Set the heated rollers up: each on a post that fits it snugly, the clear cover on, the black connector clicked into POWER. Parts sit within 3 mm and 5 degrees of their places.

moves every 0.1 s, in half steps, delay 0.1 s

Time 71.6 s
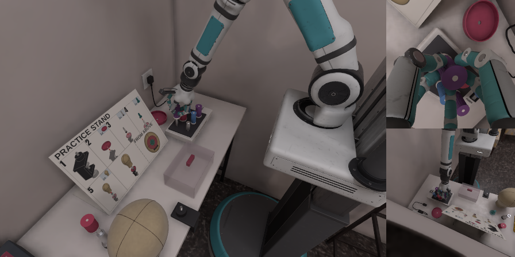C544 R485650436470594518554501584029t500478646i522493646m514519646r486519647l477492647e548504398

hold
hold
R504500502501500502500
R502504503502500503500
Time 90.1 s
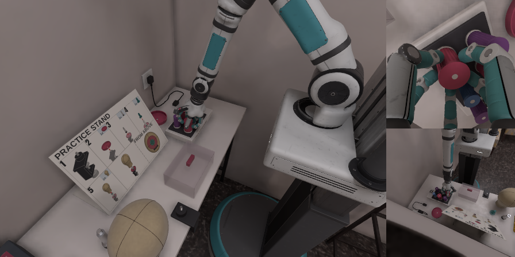C544 R499666430479597513532494595040t500471647i530490646m517524647r485521647l475492647e543510403

R504468495t500492500i509497500m505506500r493509500l490497500
R503460478500500503500t500490500i511497500m506508500r492511500l488496500
R504458456497502502500t500489500i511496500m507509500r492511500l487496500
R507462430492510503500t500491500i508497500m506508500r494509500l490497500
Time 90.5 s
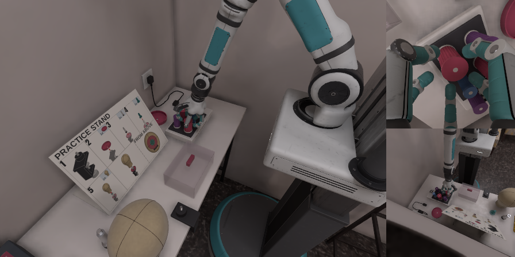C544 R500659426478597513533494594060t500462647i539488647m522531647r478530647l465488647e547505399

R508472411490520503500m503504500
R507480407487528502500i501500500
R505486408487530502500i499501500
R505488408487532502500
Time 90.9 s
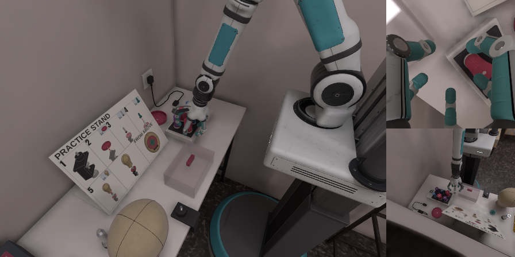C544 R501654408478597509548503588075t500454647i544485647m526537647r473537647l457486647e550499389

R505490408486532501500i499500500
R507490407487528500500
R507492407489524498500
R505496418492516499500
